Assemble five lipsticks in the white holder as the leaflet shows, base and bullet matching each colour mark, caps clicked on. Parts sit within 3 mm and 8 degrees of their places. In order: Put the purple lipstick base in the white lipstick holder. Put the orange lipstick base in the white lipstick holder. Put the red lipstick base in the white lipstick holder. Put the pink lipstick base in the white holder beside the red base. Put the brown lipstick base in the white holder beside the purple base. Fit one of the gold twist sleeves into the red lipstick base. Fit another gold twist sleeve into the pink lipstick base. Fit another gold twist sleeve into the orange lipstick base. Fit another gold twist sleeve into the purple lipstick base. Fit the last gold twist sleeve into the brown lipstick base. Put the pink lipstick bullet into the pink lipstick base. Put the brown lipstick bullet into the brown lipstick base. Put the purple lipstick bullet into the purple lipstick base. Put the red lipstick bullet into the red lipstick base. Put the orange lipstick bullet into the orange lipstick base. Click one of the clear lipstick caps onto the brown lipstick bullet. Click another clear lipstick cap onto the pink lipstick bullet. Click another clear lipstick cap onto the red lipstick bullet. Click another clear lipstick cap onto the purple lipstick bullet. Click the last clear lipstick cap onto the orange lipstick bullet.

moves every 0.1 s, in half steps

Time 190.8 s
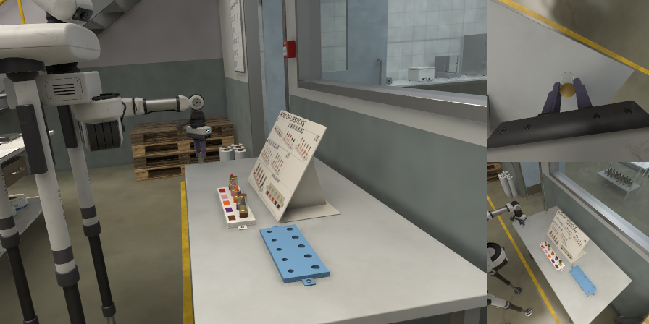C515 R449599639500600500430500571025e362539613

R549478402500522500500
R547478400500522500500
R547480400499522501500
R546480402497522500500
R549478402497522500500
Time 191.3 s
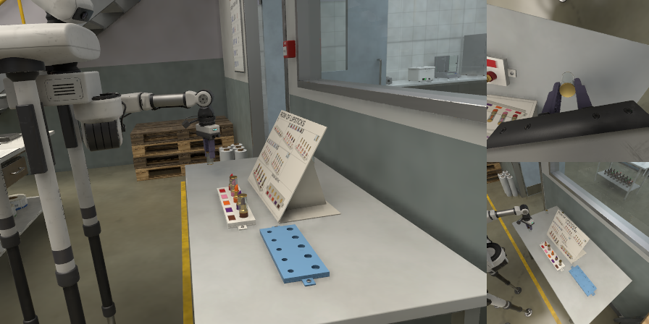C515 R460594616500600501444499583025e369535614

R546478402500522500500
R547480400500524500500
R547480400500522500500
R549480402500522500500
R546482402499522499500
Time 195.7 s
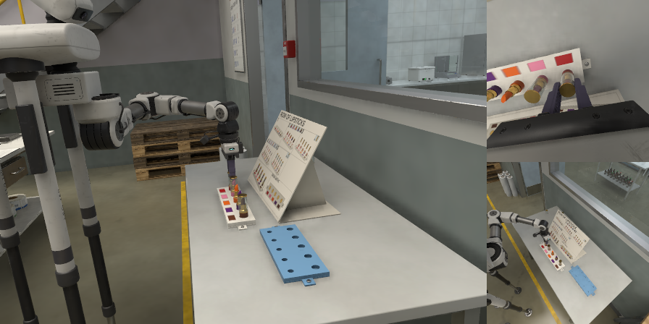C515 R483602568500600500484500599025e405537616

R500490500
R500490500
hold
hold
hold
hold
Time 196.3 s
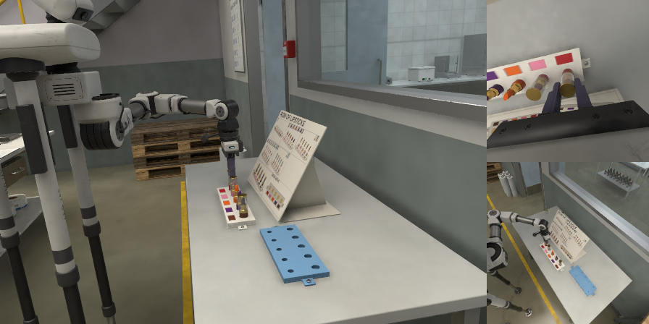C515 R483601568500600500484500599025e405537616

R500504500
R500508500
R500508500
R500506500500500500519
hold
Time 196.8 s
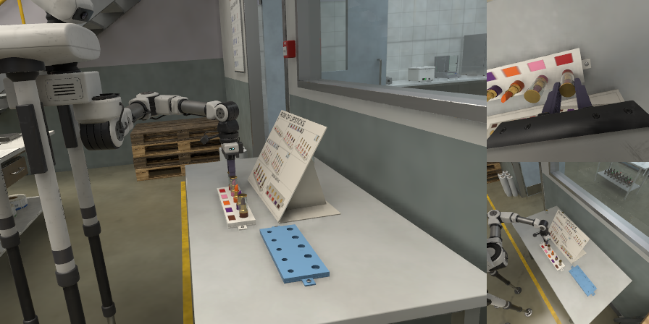C515 R483602568500600500484500599025e405537616

hold
hold
hold
hold
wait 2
R500484500
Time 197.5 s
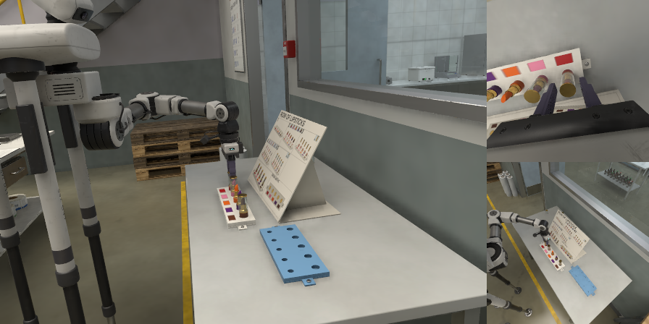C515 R483602568500600500484500599044e405537616

R500466500
R500450500
R500442500
R500432500
R500426500
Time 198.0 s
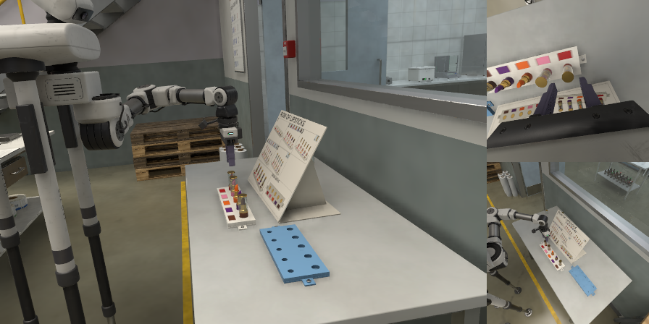C515 R483587568500600500484500599044e405531616

R500434500
R500450500
R500466500
R500478500
R500490500
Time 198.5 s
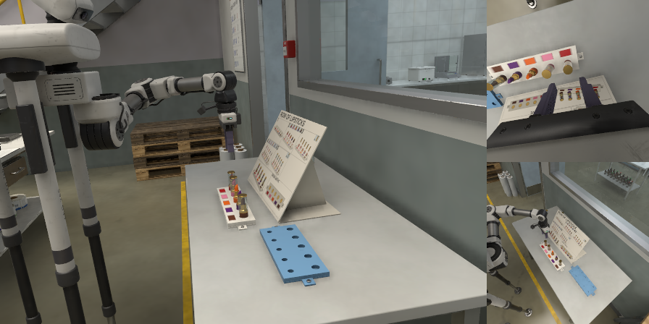C515 R483577568500600500483500599044e404525614

hold
R500500500
hold
B501501500
B503504500
B506509500
B511516500
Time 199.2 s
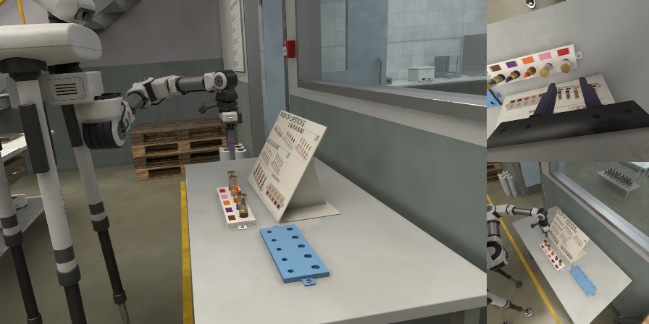C515 R484576570500600500483500599044e405525616

B516522500
B520528500
B523533500
B526537500
B529540500
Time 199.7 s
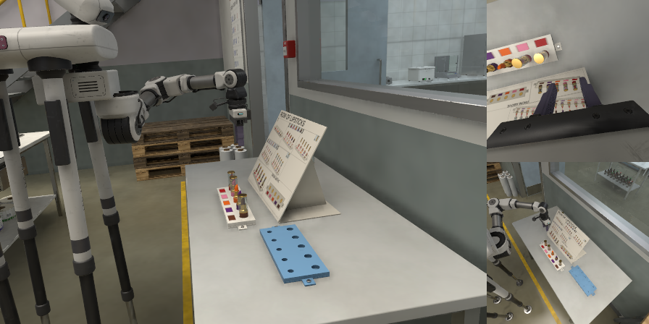C515 R491576586500600500483500599044e413525633

B530542500
B530543500
B530542500
B529541500
B528538500
